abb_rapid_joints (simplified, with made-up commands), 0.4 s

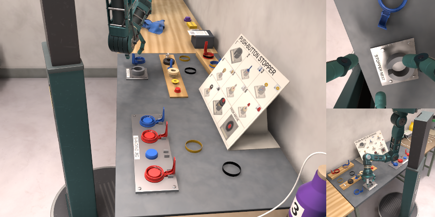R joints -55 0 111 36 -92 122, 212 299 898, 0 0 -100, 50 -86 0, 74, tips 0 -46 152, 39 22 152, -39 22 152. Torso joints 774. Base. Camera -191 -1035 1486, 34 77 -54, 93 -37 5
MoveAbsJ [-55.0,0.0,111.1,35.6,-91.6,122.1], v10, fine, tool0;
g_MoveTo 73.7;
Set_thumb [0.0,-45.6,152.1];
Set_index [38.9,22.5,152.2];
Set_middle [-38.9,22.5,152.0];
Set_torso [774.2];
Set_base [0.0,0.0,0.0];

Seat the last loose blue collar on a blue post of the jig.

MoveAbsJ [-52.8,20.9,82.4,41.3,-106.0,92.3], v300, fine, tool0;
g_MoveTo 74.3;
Set_thumb [0.0,-45.8,152.2];
Set_index [39.2,22.6,152.2];
Set_middle [-39.2,22.6,152.1];
Set_base [0.1,0.0,0.0];
